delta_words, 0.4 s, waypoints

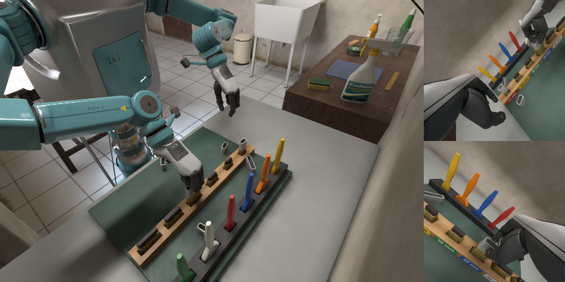R -62 458 343, 5 100 -4, 74 -6 -67, 1, tips 15 36 123, 16 60 125, 6 44 71. L 36 404 600, 0 100 0, -65 0 76, 14, tips 15 -26 124, 15 -68 125, 6 -43 74. Base. Camera 562, -2 67 75, 100 3 0

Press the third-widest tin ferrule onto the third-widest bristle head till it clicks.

R down 15 away 2 tipnear 1 cw 1 tipright 1 open 2t500498500i499503500m500500498 L right 0 open 1t500500500i500500500m500500500
